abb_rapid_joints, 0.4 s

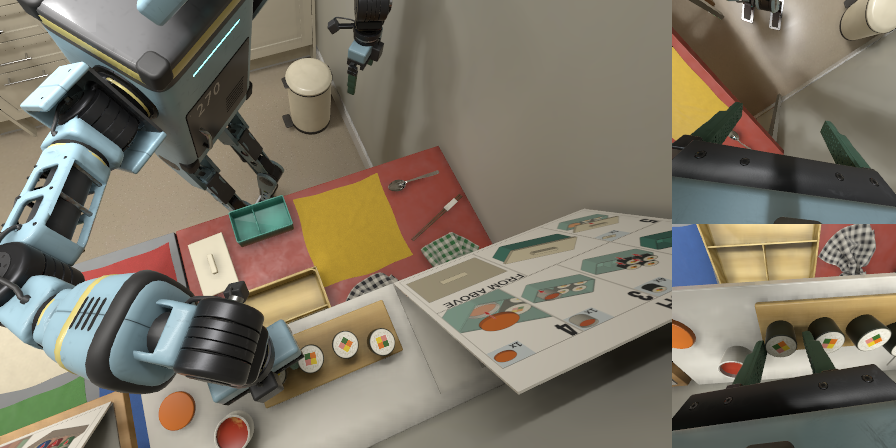R joints 135 59 -102 78 -90 98 -131, 535 -482 413, 22 -14 -97, 54 84 0, 51. L joints -22 134 29 130 109 -56 59, 358 267 232, 0 -1 -100, 1 100 -1, 110. Torso joints 484. Base. Camera 578 -406 964, -11 31 -94, 90 44 4
T_ROB_R: MoveAbsJ [135.4,58.9,-101.7,77.9,-89.7,97.5,-130.5], vmax, fine, tool0;
T_ROB_R: g_MoveTo 50.8;
T_ROB_L: MoveAbsJ [-22.3,134.2,29.2,129.6,108.5,-55.8,58.8], vmax, fine, tool0;
T_ROB_L: g_MoveTo 110.0;
Set_torso [483.9];
Set_base [0.0,0.0,0.0];

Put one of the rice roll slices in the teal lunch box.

T_ROB_R: MoveAbsJ [135.4,58.8,-101.8,77.8,-89.7,97.5,-130.6], vmax, fine, tool0;
T_ROB_R: g_MoveTo 45.2;
